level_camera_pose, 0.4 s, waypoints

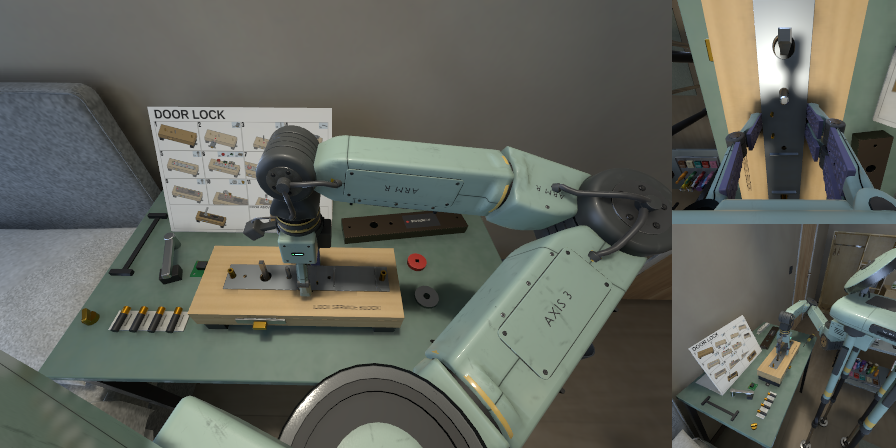R -54 435 266, 0 100 0, 2 0 100, 54. Base. Head 22 48. Camera 538, 0 74 67, 100 0 0
R486609316500600500502500600054 B500500500 E500500

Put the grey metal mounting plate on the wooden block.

R486609316500600500502500600069 E499500
